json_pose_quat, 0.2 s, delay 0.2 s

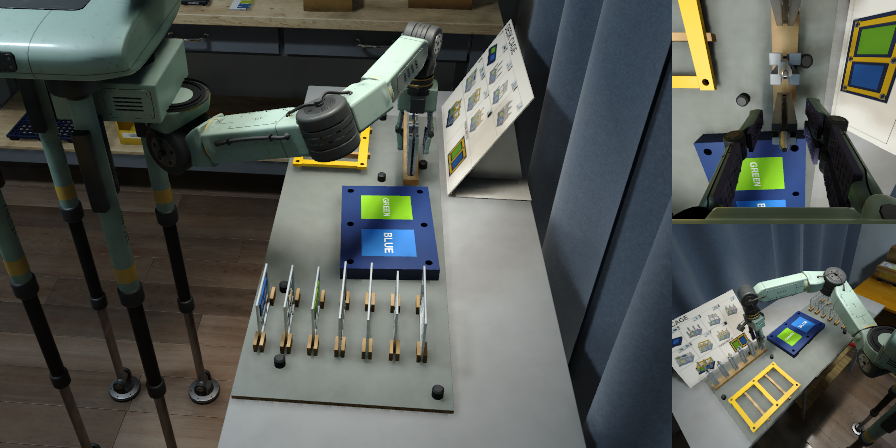R 702 183 934, 0 0 -100, 100 0 0, 46. Base. Camera 636 -1171 1767, -6 78 -62, 100 8 0
{"arm": {"position": [0.702, 0.183, 0.934], "rotation": [0.000, -0.705, -0.709, 0.001], "gripper": 0.046}, "base": [0.000, 0.000, 0.000]}

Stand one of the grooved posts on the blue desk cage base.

{"arm": {"position": [0.702, 0.183, 0.931], "rotation": [0.001, -0.705, -0.709, 0.000], "gripper": 0.012}}
